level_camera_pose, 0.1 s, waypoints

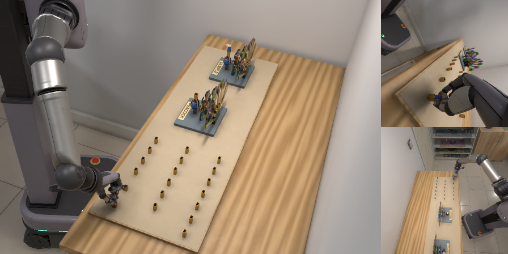R -151 970 779, 32 94 -12, 39 -1 92, 3, tips 13 27 104, 14 48 105, 5 37 61, -9 34 54. Base. Camera 1015, 4 67 74, 100 -6 0
R462742445532594488539499592003t500500500i500500500m500500500r500500500 B500500500

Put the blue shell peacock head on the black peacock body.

R465736449532594488540499592000t501511497i502490496m500500497r500500498 B501500500
